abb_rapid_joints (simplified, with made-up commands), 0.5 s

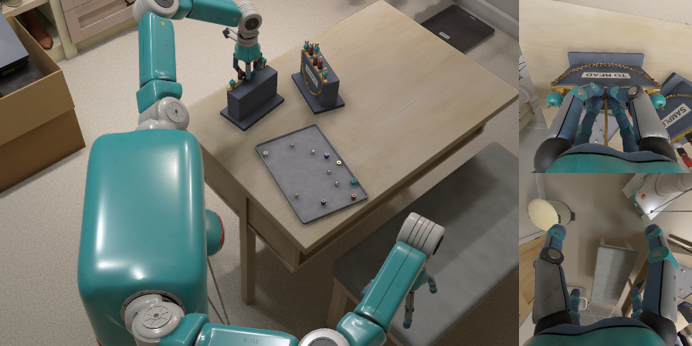R joints 98 46 -71 76 -78 99 142, 528 -178 302, 0 0 -100, 0 100 0, 126, tips 0 -73 123, 72 0 123, 0 72 123, -72 0 123. L joints 53 116 -84 92 -65 62 70, 271 675 140, 0 -1 -100, 4 100 -1, 10, tips 0 12 123, 11 0 123, 0 -11 124, -12 0 123. Torso joints 447. Base. Camera 173 -791 1514, 6 61 -79, 100 -8 1
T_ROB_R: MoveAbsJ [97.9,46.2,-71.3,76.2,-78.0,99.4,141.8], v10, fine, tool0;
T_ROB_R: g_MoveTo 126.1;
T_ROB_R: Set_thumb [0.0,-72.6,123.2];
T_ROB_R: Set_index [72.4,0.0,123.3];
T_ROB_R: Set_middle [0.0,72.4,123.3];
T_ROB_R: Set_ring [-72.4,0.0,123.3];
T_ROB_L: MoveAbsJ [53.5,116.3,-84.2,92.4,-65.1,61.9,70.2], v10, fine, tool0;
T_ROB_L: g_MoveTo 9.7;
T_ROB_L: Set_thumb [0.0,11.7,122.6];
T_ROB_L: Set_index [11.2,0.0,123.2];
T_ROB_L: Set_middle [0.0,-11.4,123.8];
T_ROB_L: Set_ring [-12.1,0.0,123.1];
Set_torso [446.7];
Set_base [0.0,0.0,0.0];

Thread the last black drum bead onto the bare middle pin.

T_ROB_R: MoveAbsJ [97.8,46.3,-71.3,76.3,-78.0,99.4,141.8], v10, fine, tool0;
T_ROB_R: Set_thumb [0.0,-72.5,123.2];
T_ROB_R: Set_middle [0.0,72.3,123.3];
T_ROB_R: Set_ring [-72.3,0.0,123.3];
T_ROB_L: MoveAbsJ [54.0,117.4,-82.9,92.6,-64.9,63.8,70.2], v30, fine, tool0;
T_ROB_L: g_MoveTo 22.3;
T_ROB_L: Set_thumb [0.0,18.6,122.6];
T_ROB_L: Set_index [18.8,0.0,123.2];
T_ROB_L: Set_middle [0.0,-19.5,123.8];
T_ROB_L: Set_ring [-19.2,0.0,123.0];
Set_base [0.2,0.0,0.0];
